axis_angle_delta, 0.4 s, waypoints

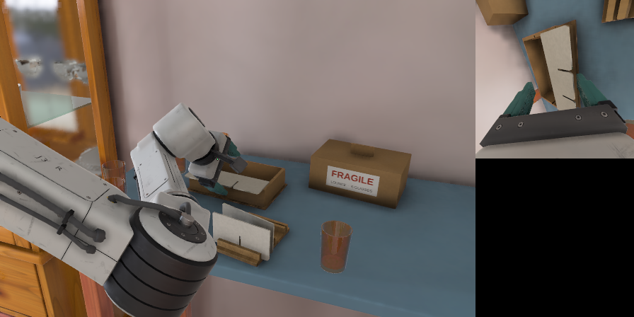R 871 -154 73, 74 -2 -68, -68 2 -74, 82. Base. Camera 136 -533 461, 83 40 -39, 43 -90 0

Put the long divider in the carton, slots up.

position: -0.4 0.0 0.5; rotation: -0.02 -1.00 0.00 13.9
base: 0.0 0.0 0.0
